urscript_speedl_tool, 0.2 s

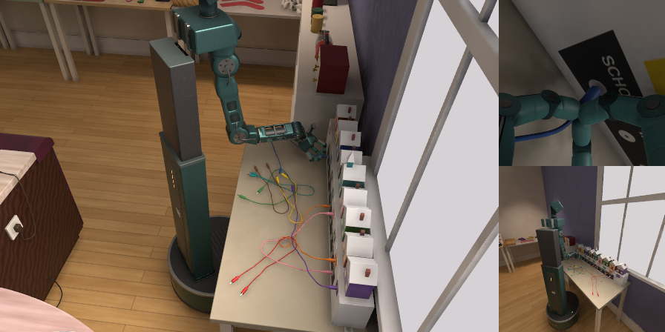R 372 1259 1459, 72 69 -9, 23 -37 -90, 1, tips 0 -10 138, 5 3 135, -9 5 138. Base. Camera 1309, 1 67 74, 100 -2 0

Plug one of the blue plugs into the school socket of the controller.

speedl(in_tool([0.033, 0.020, 0.022, -0.05, 0.13, 0.01]), a=5)
rq_move(249)
set_thumb([0.000, 0.000, 0.000])
set_index([0.000, 0.000, 0.000])
set_middle([0.000, 0.000, 0.000])
set_base([0.000, 0.000, 0.00])
